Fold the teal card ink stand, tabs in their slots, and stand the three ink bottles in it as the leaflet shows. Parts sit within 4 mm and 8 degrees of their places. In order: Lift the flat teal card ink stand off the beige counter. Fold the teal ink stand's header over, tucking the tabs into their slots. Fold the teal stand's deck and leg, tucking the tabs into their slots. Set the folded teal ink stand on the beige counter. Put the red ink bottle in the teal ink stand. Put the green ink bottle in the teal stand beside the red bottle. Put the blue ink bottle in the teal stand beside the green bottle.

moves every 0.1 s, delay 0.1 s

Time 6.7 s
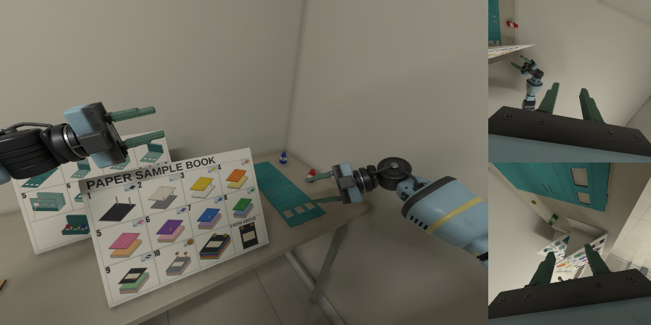C531 R553593363415549521518564425056e620578276 L458532341593489536489401497040e367542256 E497530

R499522512486503473500 L495517470508518509500
R502522509487503473500 L494516474507515507500
R504521506489504473500 L495512479506511505500
R506520504491504472500 L496510484504508503500
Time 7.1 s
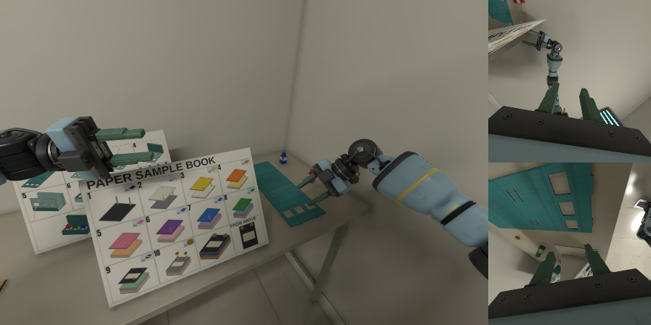C531 R553604369446584509535532412056e607566291 L455539328600498509500401486040e366543254 E497530

R508518503493503472500 L498505490502505502500
R509517502494502473500
R508514501496501477500
R506511500498500480500 L501500500
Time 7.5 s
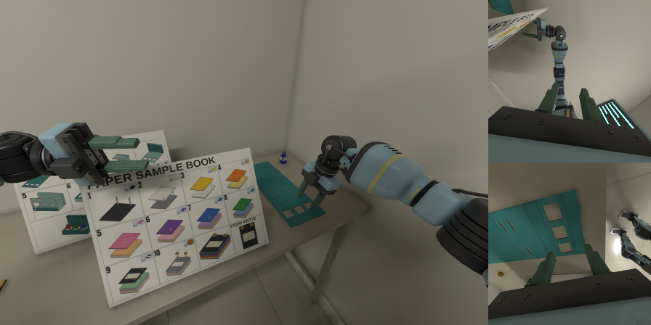C531 R557610369478598502540511409056e598561296 L455541326600500505501401484040e366544254 E497530

R505508500499500484500
R503506501499500488500
R502504500
R500502500500500498500
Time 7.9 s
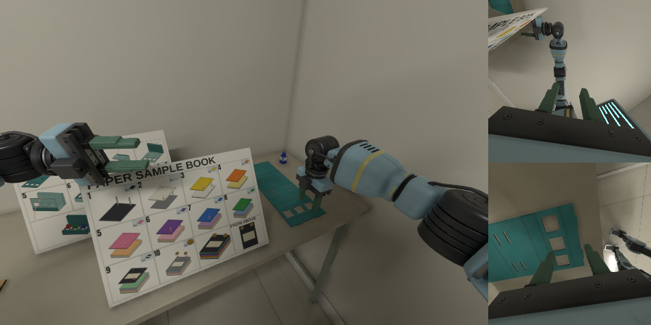C531 R558614370499600500541500409056e591559299 L455541326600500505501401484040e366544254 E497530

R501500500
hold
R500500500
R500506499
R502512498
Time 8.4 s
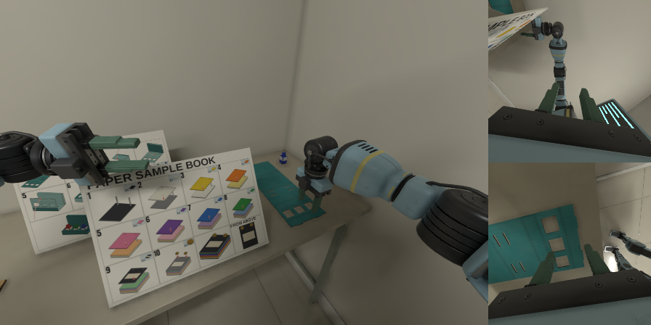C531 R559614370500600500541500409056e590559299 L455541326600500505501401484040e366544254 E497530

R503518498
R502521498500501500500
R501520499
R501516500
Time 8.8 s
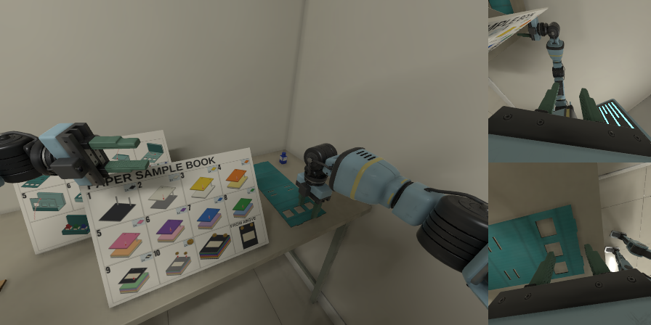C531 R559622369500600500540500408056e591563298 L455541326600500505501401484040e366544254 E497530

R500512500
R500508500
R500505500
hold
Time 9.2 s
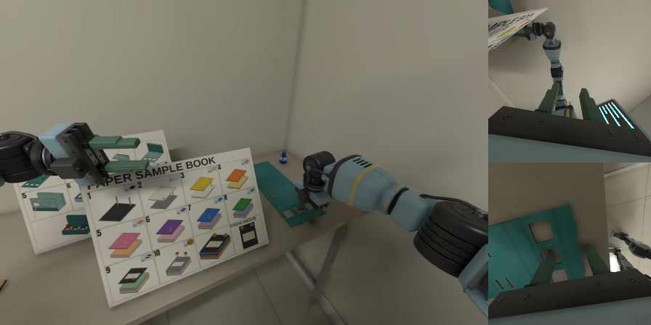C531 R560626369500600500540500408056e590565298 L455541326600500505501401484040e366544254 E497530

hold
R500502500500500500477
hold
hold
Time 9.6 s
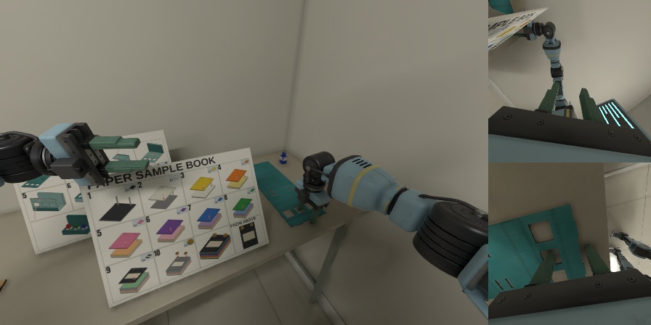C531 R560626369500600500540500408042e590565299 L455541326600500505501401484040e366544254 E497530

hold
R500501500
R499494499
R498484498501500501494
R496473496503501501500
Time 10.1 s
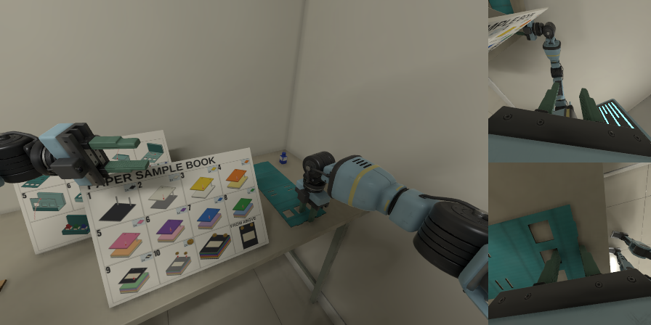C531 R559624368500600500540500408037e592564298 L455541326600500505501401484040e366544254 E497530

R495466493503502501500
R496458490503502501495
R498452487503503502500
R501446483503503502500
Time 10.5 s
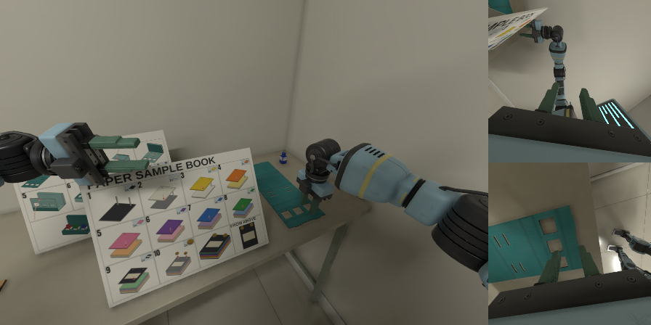C531 R558611366499600504538505407033e597559297 L455541326600500505501401484040e366544254 E497530

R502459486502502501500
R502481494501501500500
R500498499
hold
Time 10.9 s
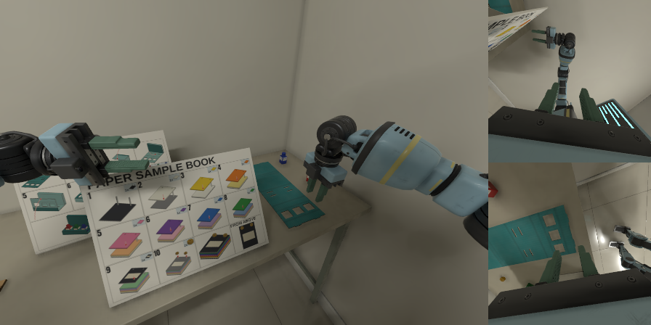C531 R558595361497600508535509407033e603553294 L455541326600500505501401484040e366544254 E497530

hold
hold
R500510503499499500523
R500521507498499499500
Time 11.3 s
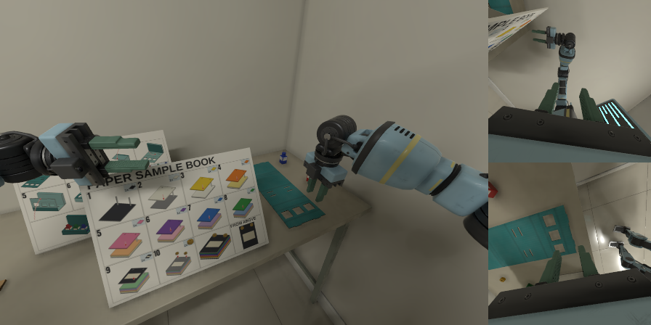C531 R558595361497600508534508407033e603552294 L455541326600500505501401484040e366544254 E497530

R499532510496498498500
R499536512496498499500
R499537510496498499500
R500534507
